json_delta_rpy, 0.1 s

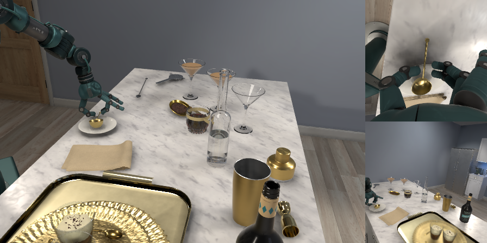R 492 100 30, 17 -18 -97, 93 -29 22, 21, tips 0 -21 128, 35 102 129, 12 19 131, -12 18 131, -35 99 133. Camera 89 -1104 645, 50 73 -46, 83 -55 3

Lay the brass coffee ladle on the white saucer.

{}
